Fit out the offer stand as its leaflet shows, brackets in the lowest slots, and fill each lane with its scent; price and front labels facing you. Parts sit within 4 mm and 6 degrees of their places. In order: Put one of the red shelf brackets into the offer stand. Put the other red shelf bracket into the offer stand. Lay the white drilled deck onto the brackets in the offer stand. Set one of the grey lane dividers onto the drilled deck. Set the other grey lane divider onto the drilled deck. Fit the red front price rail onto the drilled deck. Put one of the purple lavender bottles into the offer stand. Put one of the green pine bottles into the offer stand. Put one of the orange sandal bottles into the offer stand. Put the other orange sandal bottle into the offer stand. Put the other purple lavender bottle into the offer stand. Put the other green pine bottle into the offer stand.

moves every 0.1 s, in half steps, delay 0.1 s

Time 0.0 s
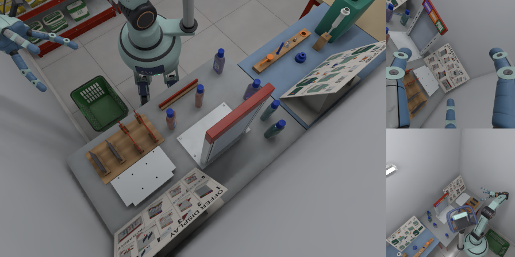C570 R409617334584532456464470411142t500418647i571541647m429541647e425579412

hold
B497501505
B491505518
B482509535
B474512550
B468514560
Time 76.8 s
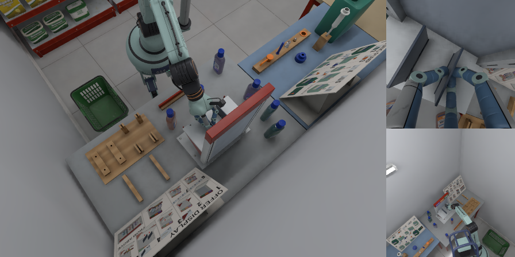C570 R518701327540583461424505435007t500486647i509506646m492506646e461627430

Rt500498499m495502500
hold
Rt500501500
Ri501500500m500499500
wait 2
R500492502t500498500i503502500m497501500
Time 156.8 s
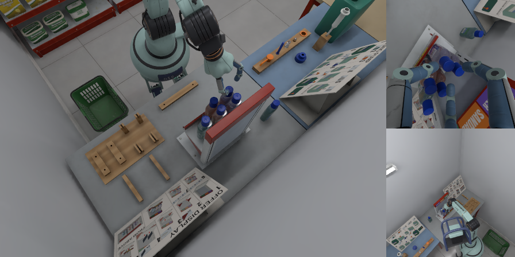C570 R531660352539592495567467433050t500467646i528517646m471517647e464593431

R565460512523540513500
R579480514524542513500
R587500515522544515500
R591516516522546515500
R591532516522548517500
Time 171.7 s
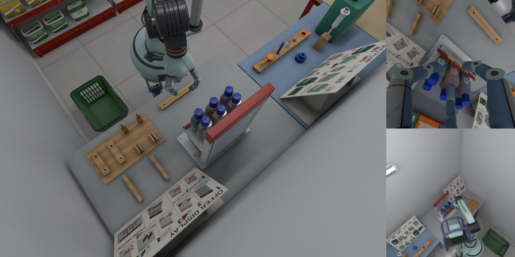C570 R490661346506599486564507576048t500468646i528516647m472516647e464592439

hold
hold
hold
hold
hold
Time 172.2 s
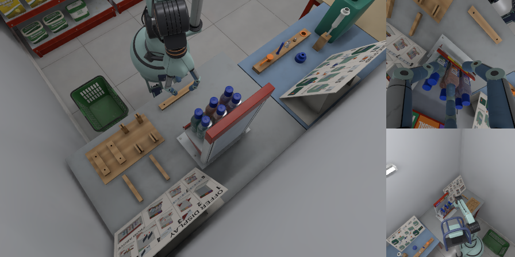C570 R490661346506599486564507576048t500468646i528516647m472516647e464592439

done
